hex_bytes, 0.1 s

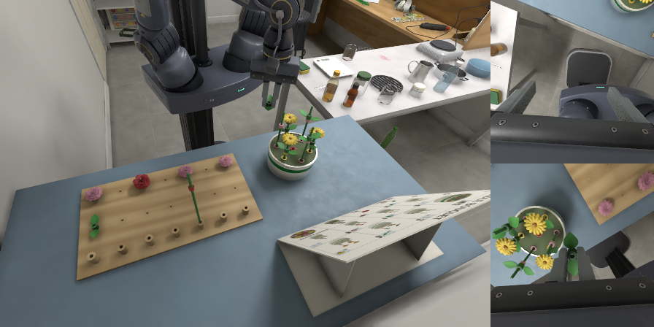R 86 379 537, -1 100 0, -99 -1 14, 14. L 193 281 840, 0 100 0, -81 0 -59, 110. Camera 632, 4 76 64, 100 -6 0

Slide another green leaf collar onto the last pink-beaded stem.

7CB7BD7DC8137F481DFFF800800800800800800000
